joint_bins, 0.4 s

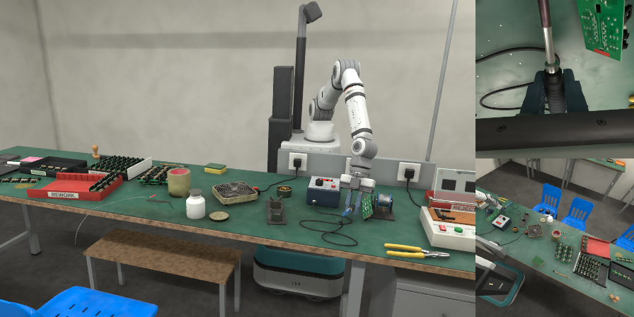R joints 74 53 85 -30 25 58, 199 -680 41, -12 -38 -92, 96 -29 0, 19. Torso joints 466. Base. Camera 87 -1833 569, -24 92 -30, 97 25 0

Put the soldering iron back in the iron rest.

135 122 139 196 136 22 1 128 128 128 128
